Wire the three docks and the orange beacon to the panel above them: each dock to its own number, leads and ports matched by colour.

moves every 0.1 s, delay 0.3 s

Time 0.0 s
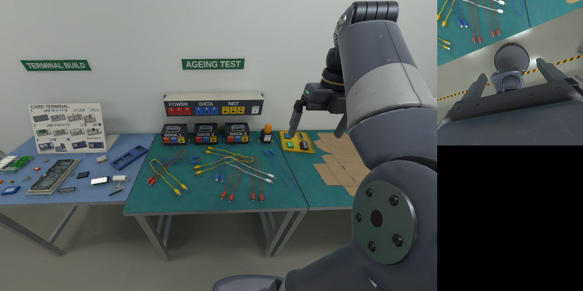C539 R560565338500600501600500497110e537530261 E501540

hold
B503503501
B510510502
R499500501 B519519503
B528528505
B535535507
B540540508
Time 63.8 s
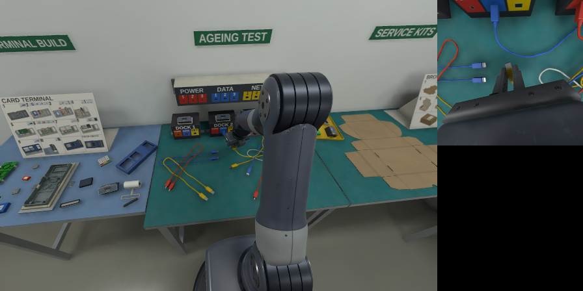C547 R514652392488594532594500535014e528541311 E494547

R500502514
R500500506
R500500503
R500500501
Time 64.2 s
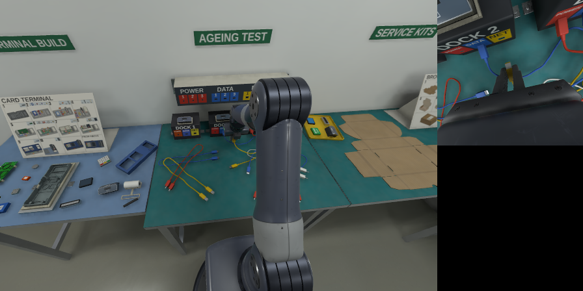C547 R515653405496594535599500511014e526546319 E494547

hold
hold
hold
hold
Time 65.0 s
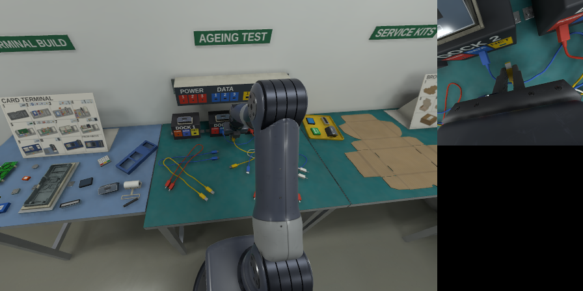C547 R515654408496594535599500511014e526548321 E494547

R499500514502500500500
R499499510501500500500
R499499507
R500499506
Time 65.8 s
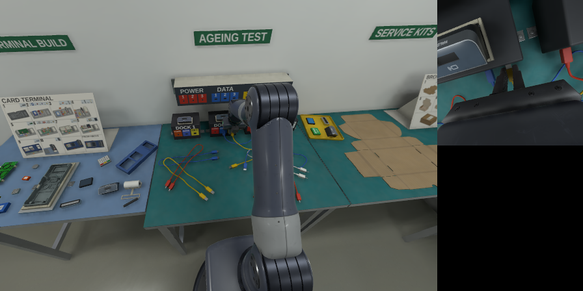C547 R514654418496593537599500511014e525553327 E494547

hold
R500499502
R500499500502500500510
R501499500501500500506
R501499500501500500500
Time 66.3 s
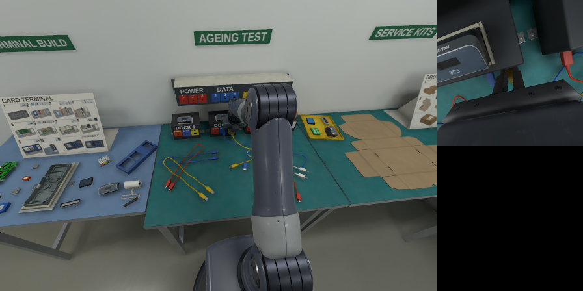C547 R514654419496593536599500511014e525554327 E494547

hold
R500500499
R501500497
R501500494
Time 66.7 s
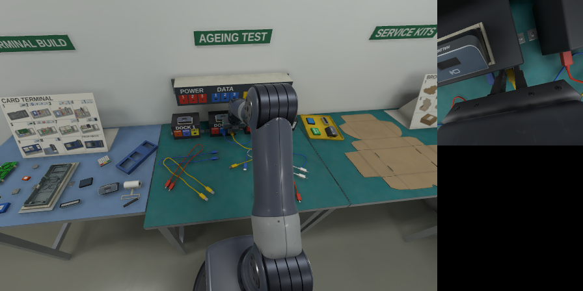C547 R514654418496593537599500511020e525553327 E494547

R501499493
R501498493
hold
hold
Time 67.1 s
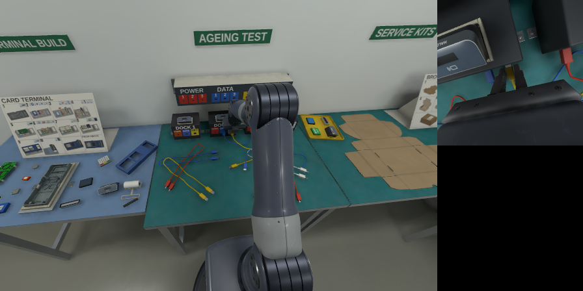C547 R514654417496593538599500511020e525553326 E494547

hold
R500500499500500500481
hold
hold
hold
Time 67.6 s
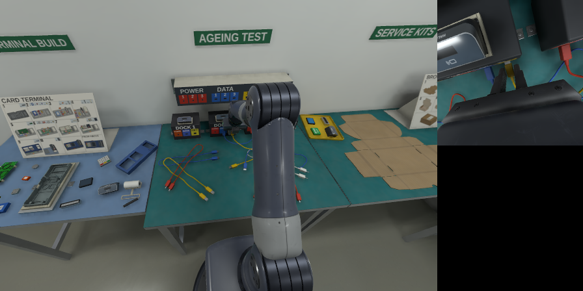C547 R514653416496593538599500511020e526552325 E494547

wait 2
R500500502
R500500506
R500500510
R499500515
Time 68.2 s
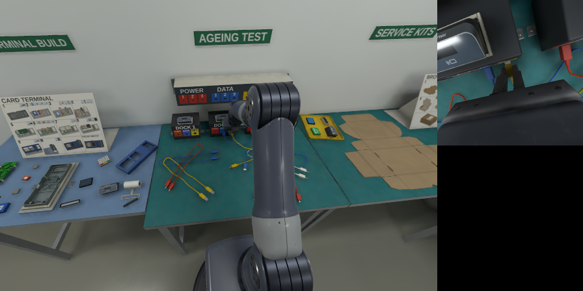C547 R514654416496592538599500511014e525552325 E494547

R499500519
R498500520
R499501519
R499501516
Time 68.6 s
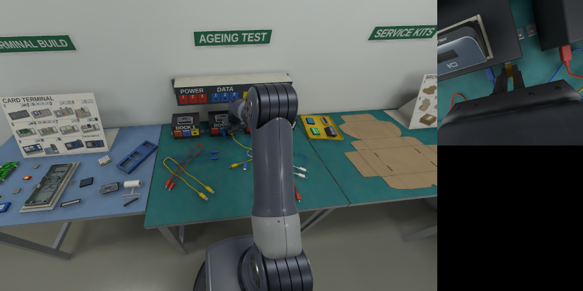C547 R514653418496594535599500511014e525553328 E494547

R500501510
R500500504
R500500503
hold
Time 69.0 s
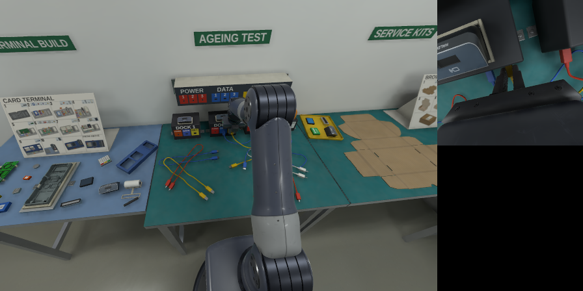C547 R514653419496594534599500511014e525554329 E494547

hold
R500500504501500500510
R500500504501500500505
R501499501501500500510
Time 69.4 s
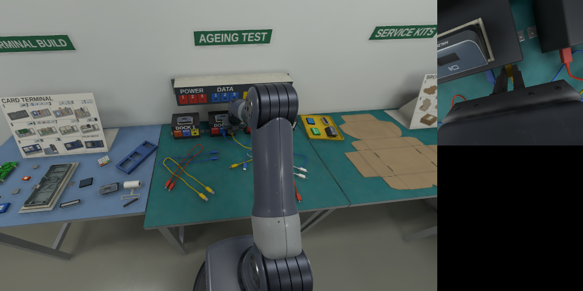C547 R514653417496593537599500511014e525553327 E494547

R501493495
R502488488
R503482477
R503479467500499501500
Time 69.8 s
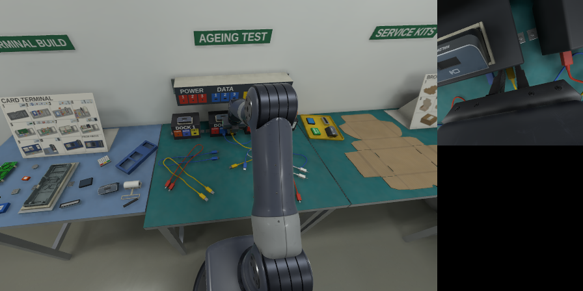C547 R514653418496593537599500511028e525553327 E494547

R496483461500491501500
R487491461500483500500
R480497467499477500500
R475499474499473500500
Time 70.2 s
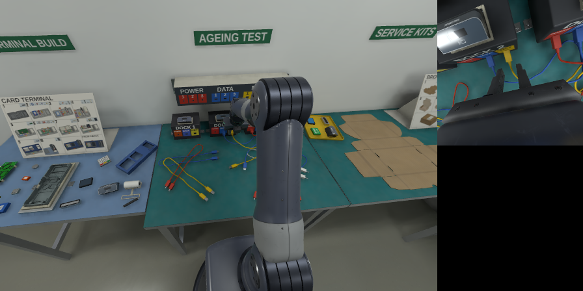C547 R515646407494592538599501513029e526546318 E494547

R474500478499471500500
R473500477500470500500
R474501477500470500500
R475501478499471500500
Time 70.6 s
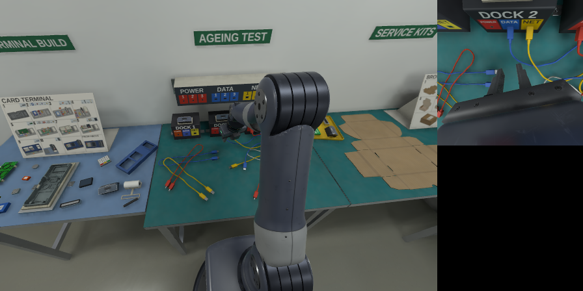C547 R506645394482593533588500547029e526540309 E494547

R474500478499471500500
R474500478500471500500
R475500477500470500500
R475501477499470500500
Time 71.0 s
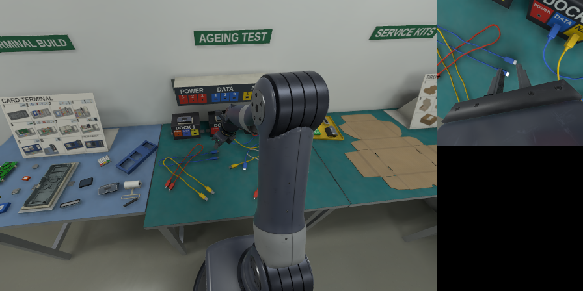C547 R494646384471593522560500580029e525539307 E494547

R475501478500471500500
R475501478500471500500
R475500477500471500500
R475500477500471500500
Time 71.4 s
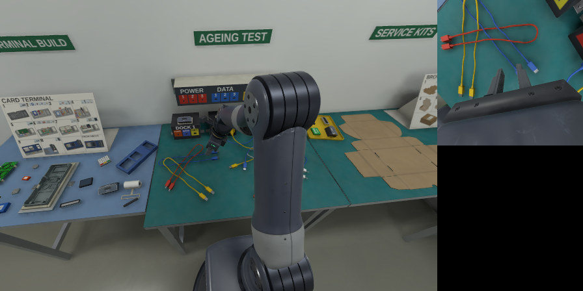C547 R483646375465593507519500598029e522539307 E494547

R475501477500471500500
R475501478500471500500
R475501477500471500500
R475500478500471500500
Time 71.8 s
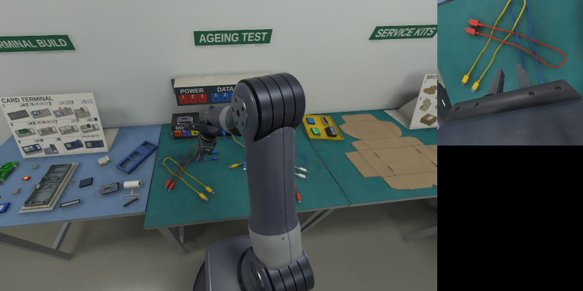C547 R472646365465594492476500597029e517540308 E494547

R476500478500471500500
R475500477500471500500
R476501478500472500500
R476502478500472500500
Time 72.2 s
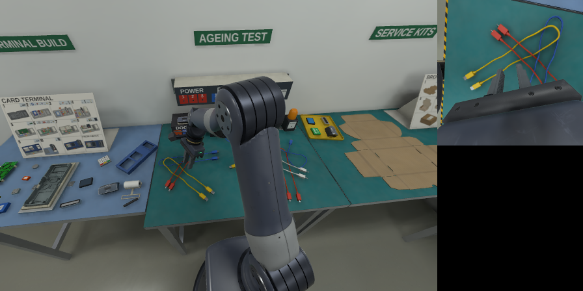C547 R461647355473594478437500577029e510542308 E494547

R478508480500474500500
R483514484500479500500
R491514490500488500500
R497511496500495501500
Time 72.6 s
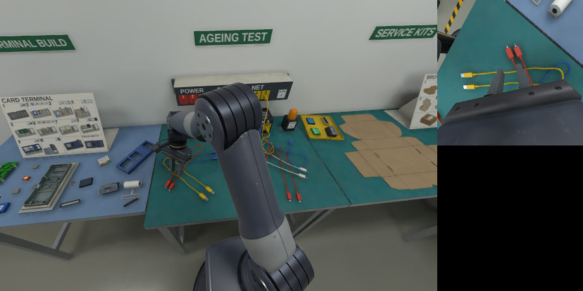C547 R450648346485594469410500544029e502545308 E494547

R501507499
R501504500
hold
hold
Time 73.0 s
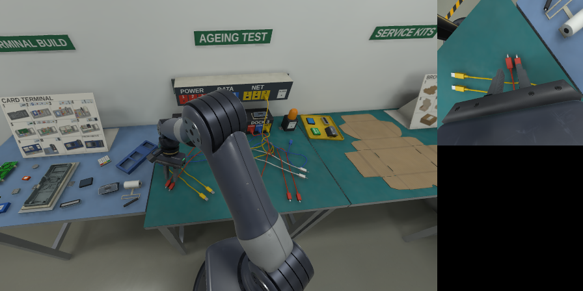C547 R446654342490594467404500529029e496549309 E494547

hold
hold
hold
R502499500
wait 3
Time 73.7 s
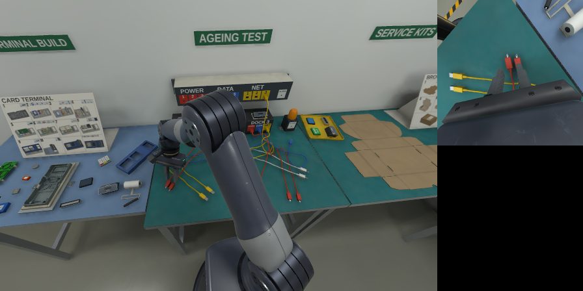C547 R446655343490594467404500529029e495549310 E494547

R499501493500501500497
R497504486500503500500
R495508478500505500500
R494511475500506500500
R497513483
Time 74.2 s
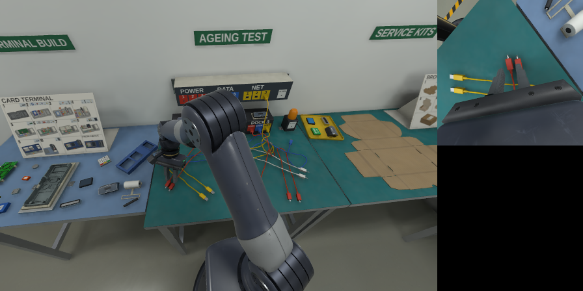C547 R446655341489594467405500531026e495549309 E494547

R501514495
R504509506500500500500
R506504513
R507503514
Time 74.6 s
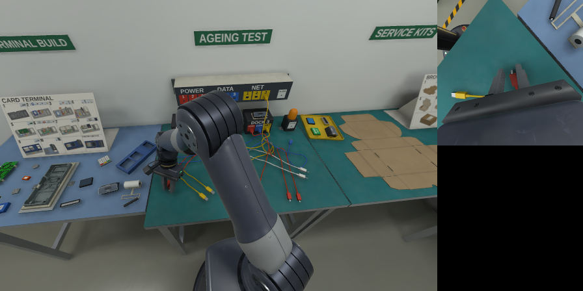C547 R444660333487594468407500536026e494548307 E494547

R506505512501501499474
R503503507
hold
hold
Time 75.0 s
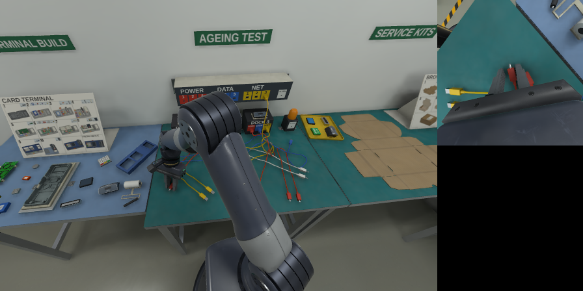C547 R446662337487594468407500536026e493550310 E494547

R502502501
hold
hold
hold
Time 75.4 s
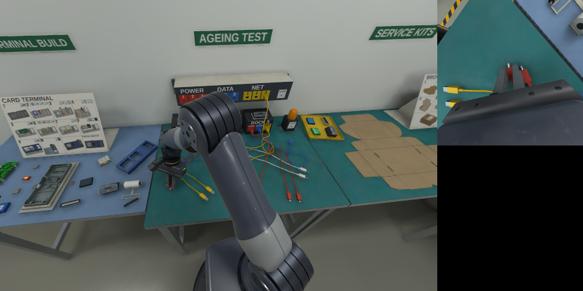C547 R446662339487594468407500537014e494550311 E494547

hold
R502496500
R502488501
R500475504500505500500
R500469507500512500500
R500477513500520500500
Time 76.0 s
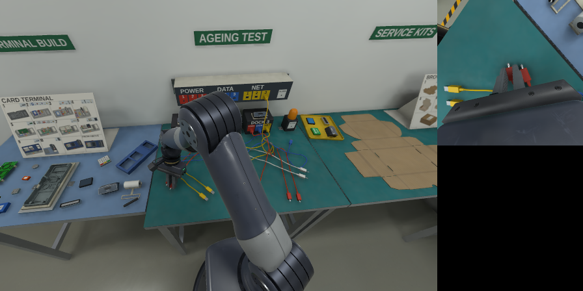C547 R446661339488594468407500537014e494550310 E494547

R500491518500526500500
R499499520500528500500
R500500520500530501500
R500499520501530501500
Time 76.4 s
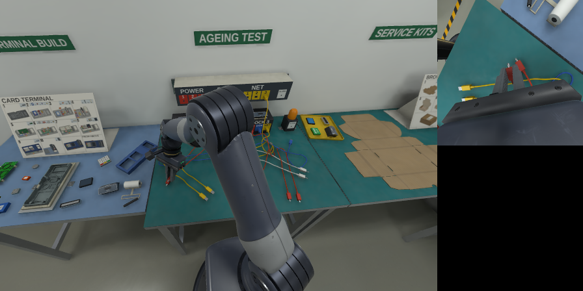C547 R446652343481594472417500556014e498546307 E494547

R500499520501530500500
R500500519500529500500
R500500519500529500500
R500499520501529500500
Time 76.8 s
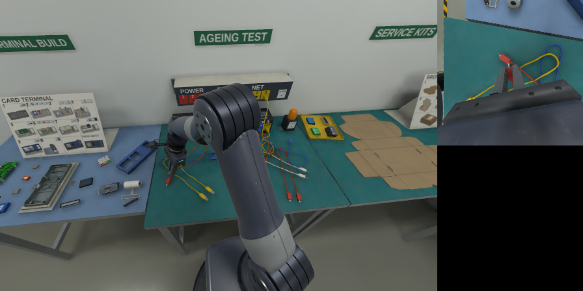C547 R445652352470594483450500586014e501545308 E494547

R500499520501529500500
R501499520500529500500
R501500520500529500500
R501500520501530500500
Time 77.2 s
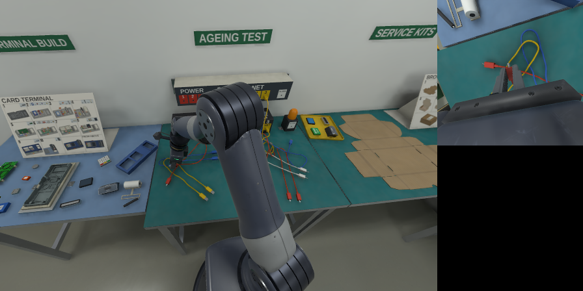C547 R445652361466594497491500600014e502545308 E494547

R500499520501530500500
R500499520500530500500
R500500519500530500500
R501500519501529500500
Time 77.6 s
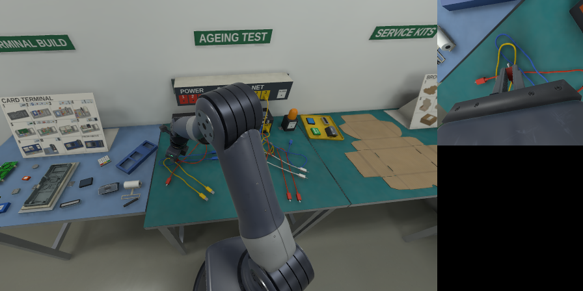C547 R445652370468594512535500594014e502545308 E494547

R501499520501530500500
R501499519500530500500
R501500519500530500500
R501500519501530500500
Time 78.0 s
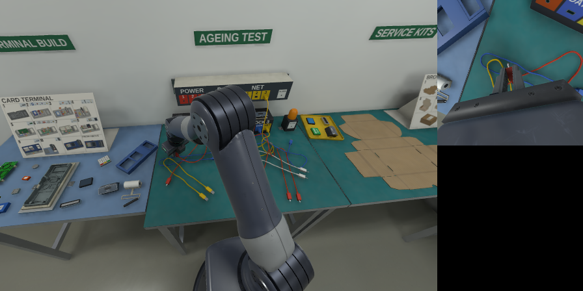C547 R444652378476594525571500570014e499547309 E494547

R501499521501529500500
R500501526501525500500
R499503530500518500500
R500503525500510501500
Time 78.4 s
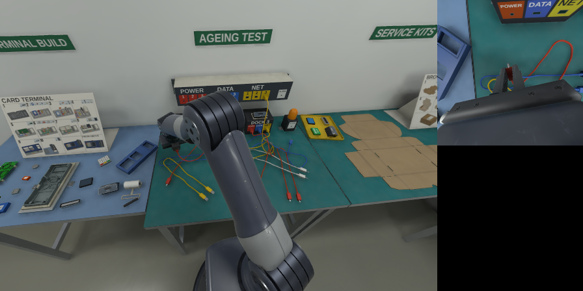C547 R444652387489594533595500533014e495551312 E494547

R501501516
R500500507
R500500503
hold
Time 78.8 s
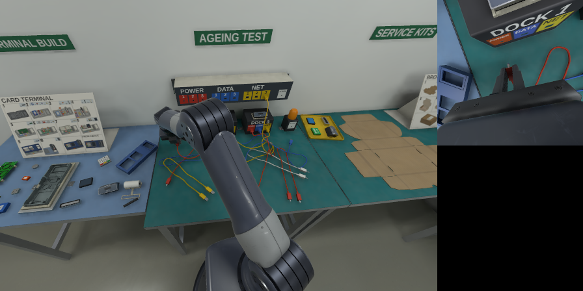C547 R444654398496594535599500511014e491559318 E494547

R501499500
hold
hold
hold
R501498504501501500500
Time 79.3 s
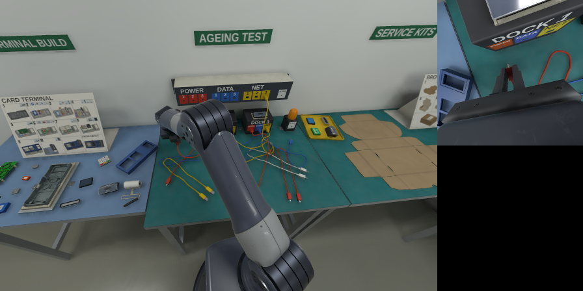C547 R443654400496594535599500511014e491560320 E494547

R500499511502501500500
R500499516503500500500
R500499517503500501500
R500499514
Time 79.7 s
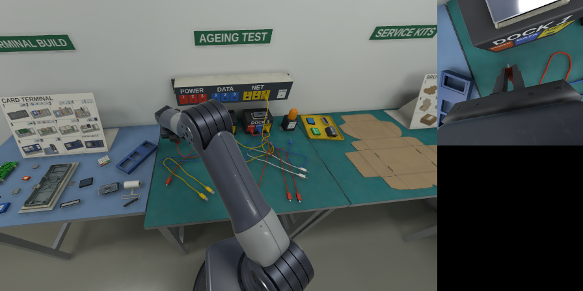C547 R443654401496593536599500510014e491560320 E494547

R500499511
R500499508
R500499506
R500499508
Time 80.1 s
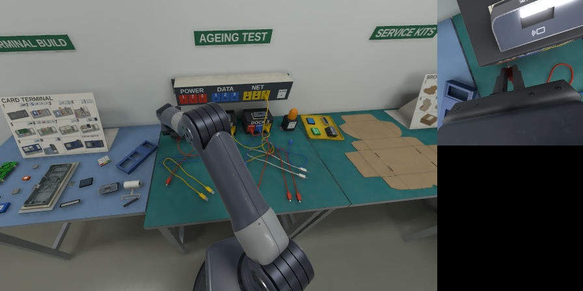C547 R443654408496592538599500510014e490564323 E494547

R500499510
R500499510
hold
hold
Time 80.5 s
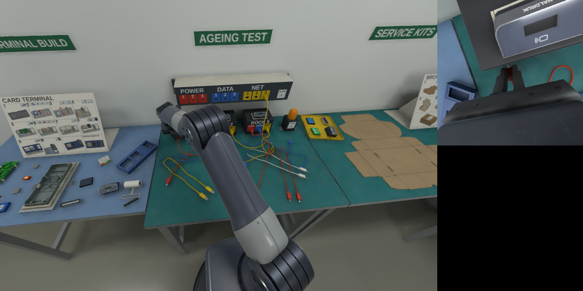C547 R442654409496593537599500510014e490566325 E494547

R501500502
R502500497
R502499496
R502498497
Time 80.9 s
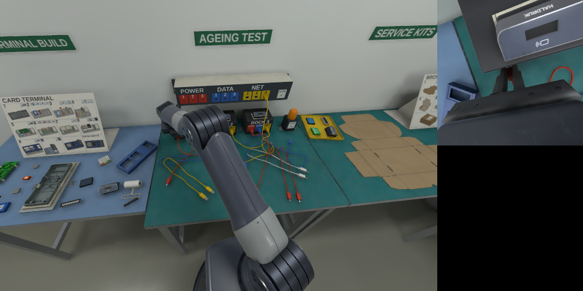C547 R442654410496593537599500510014e490567326 E494547

R502498499
R502498501
R502498504
R501498507
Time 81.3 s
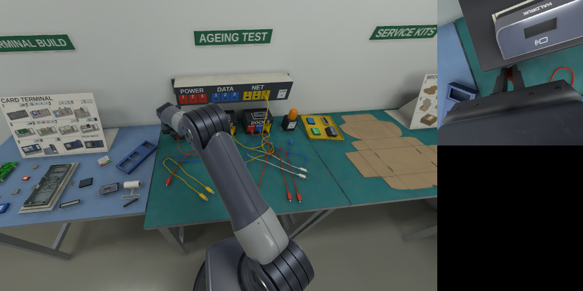C547 R442654409495592539599501510014e490565324 E494547

R501498507
hold
hold
R500498510
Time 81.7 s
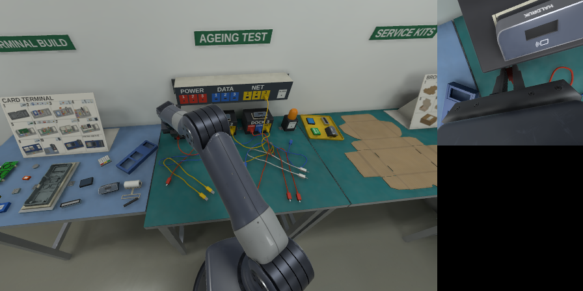C547 R442653410496593537599500510014e490566325 E494547

R500498513
R500499514
hold
R501499510
R501499506
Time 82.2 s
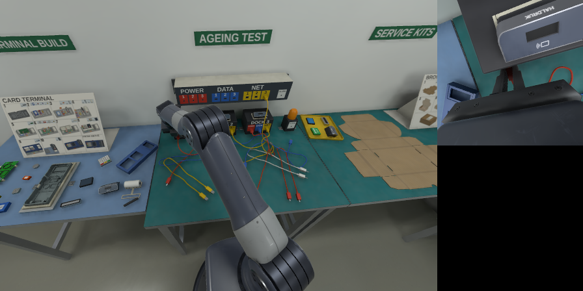C547 R442653411497593535599500510014e489568327 E494547

hold
hold
R502498503
R502498501502500500510
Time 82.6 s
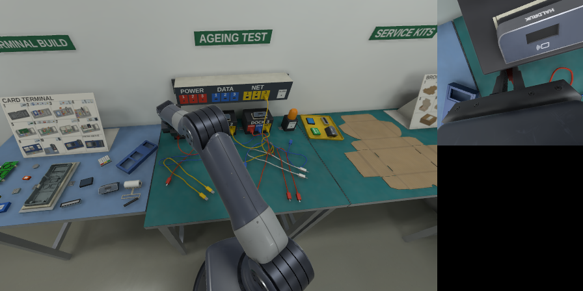C547 R442653411496593536599500510014e490567326 E494547

R502498500502500500506
hold
hold
hold
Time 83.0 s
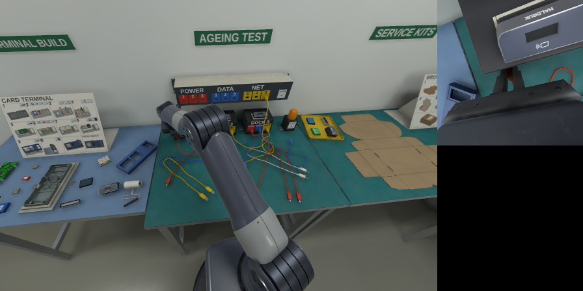C547 R442653410496593537599500510015e490566325 E494547

R500498498
R501498495
R501499493
R501499494
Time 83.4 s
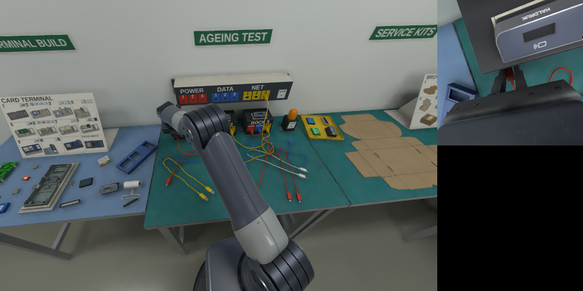C547 R443653410496592538599500510019e490566325 E494547

hold
hold
hold
R501499499500500500481
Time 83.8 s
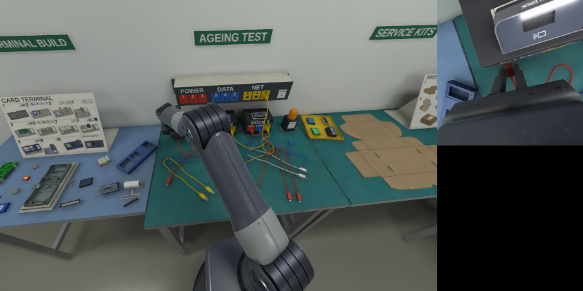C547 R442653408496592538599500510020e490564323 E494547

hold
hold
hold
hold
hold
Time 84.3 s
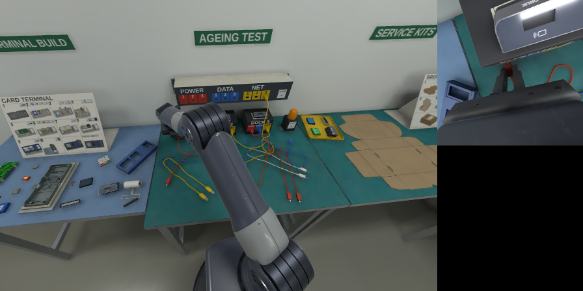C547 R442653408496592538599500510014e490564323 E494547

R501499502
R501499506
R501499510
R500499515
R499499518
R499500520
hold
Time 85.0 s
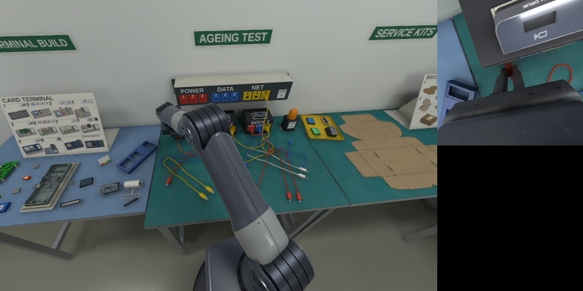C547 R442653409496593537599500510014e490566325 E494547

hold
R500499512
R501499506
R501499505
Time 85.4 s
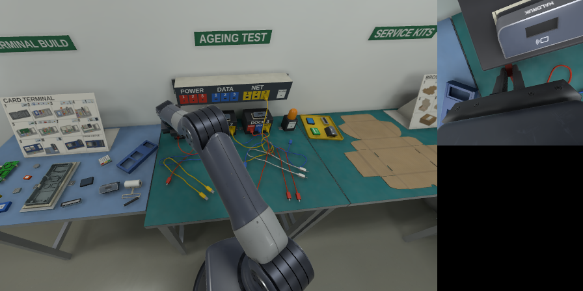C547 R442653410497594535599499510014e489567327 E494547

hold
hold
R501499506502501500510
R501499506502501500505
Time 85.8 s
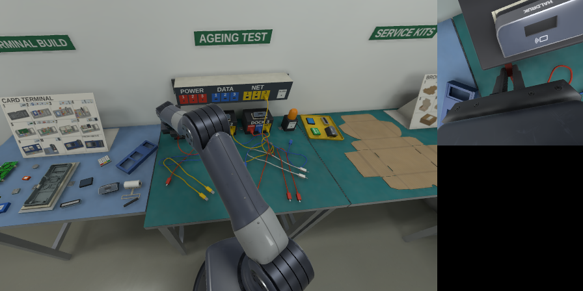C547 R442653409496593537599500511014e490566325 E494547

R501500501501500500509
R502494494
R502488486
R502482474
